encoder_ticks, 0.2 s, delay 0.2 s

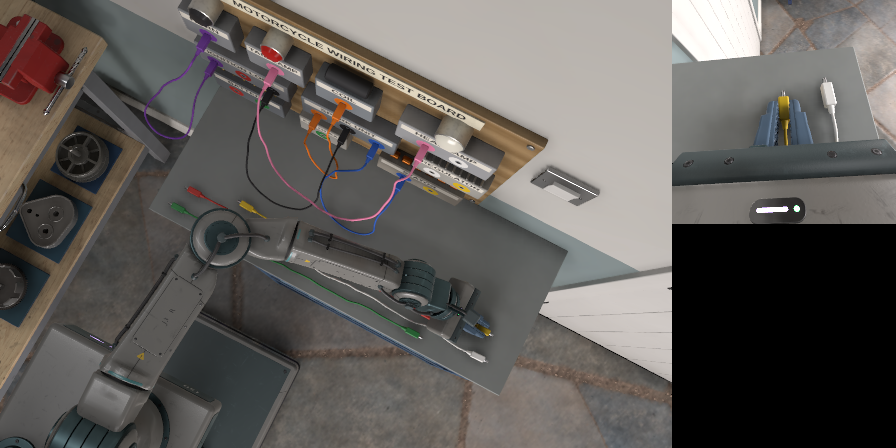R joints -3 91 -75 84 73 28 21, 527 -517 19, -2 -75 -66, -100 2 0, 11. Torso joints 618. Base. Camera 398 -256 1335, 14 7 -99, 45 -89 0
2020,3082,1189,3000,2877,2365,2290,11,618,0,0,2048

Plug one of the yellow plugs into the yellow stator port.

2019,3031,1206,3028,2886,2344,2216,0,618,0,0,2048
